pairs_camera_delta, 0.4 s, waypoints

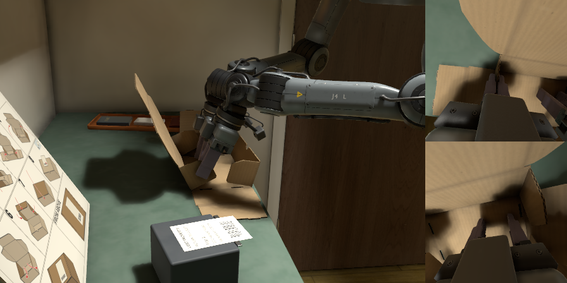R -29 46 1153, -28 92 28, -15 -33 93, 50. L -22 68 989, -44 87 24, -15 -33 93, 7. Base. Camera 1242, 2 -94 -33

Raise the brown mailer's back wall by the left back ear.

R: position x=+3 y=+9 z=+7 rotation rx=-0.1 ry=+0.6 rz=+0.5 | L: position x=+20 y=+18 z=+11 rotation rx=-0.9 ry=+0.1 rz=+2.6 grip=-2 | base forward=+0 left=+0 turn_left=+0.0
